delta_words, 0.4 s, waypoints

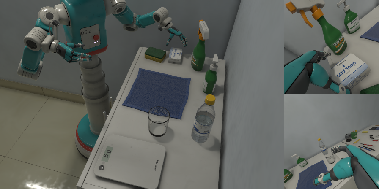R -187 521 698, 85 34 41, 43 2 -90, 63, tips 10 -8 81, 16 69 82, 4 70 83, -6 27 44, -14 26 40. L 173 739 1045, 5 93 -36, -96 14 23, 63, tips 10 14 78, 13 -73 81, 3 -77 79, -8 -76 77, -19 -74 64. Camera 809, 0 72 69, 100 -1 0

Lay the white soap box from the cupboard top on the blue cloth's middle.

R right 0t500500500i500500500m499500500r500500500l500500500 L right 1 down 47 near 12 tipaway 0t500499500i500498498m500502501r500501500l500500500
